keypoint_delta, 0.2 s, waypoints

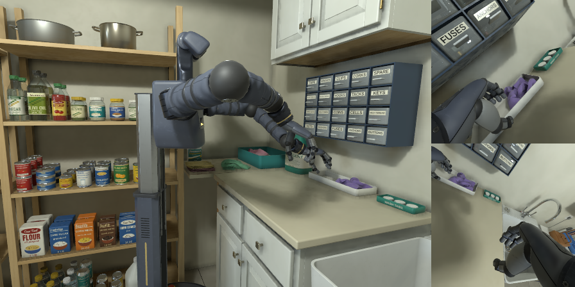R 296 164 858, 0 100 0, 100 0 -9, 39, tips 15 20 124, 21 74 125, 4 74 125, -13 74 122, -28 76 109. L 539 284 1200, 43 90 -3, -90 43 6, 42, tips 15 -18 124, 21 -75 126, 4 -75 126, -13 -76 122, -27 -78 110. Base. Camera 1286, 0 13 99, 100 -1 0

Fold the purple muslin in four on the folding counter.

R500500500t500500500i500500500m500500500r500500500l500500500 L503501500505497500497501500t500500500m500500500r500500500l500500500 B500500500
